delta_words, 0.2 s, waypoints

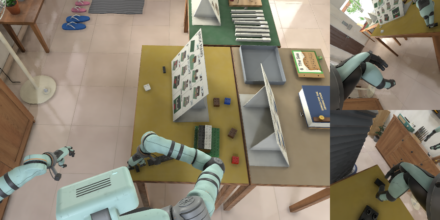R -130 1216 411, 8 99 -7, -95 6 -30, 14, tips 14 21 90, 14 58 91, 5 37 62. L -420 1097 405, 0 100 0, -38 0 -92, 39, tips 12 -13 104, 18 -65 105, 3 -65 105. Base. Camera 2014, 0 86 52, 100 0 0

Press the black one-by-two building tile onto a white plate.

R down 16 tipaway 0 close 1t500500500i500498500m500500500 L right 0 open 1t500500500i500499500m500499500 B500500500
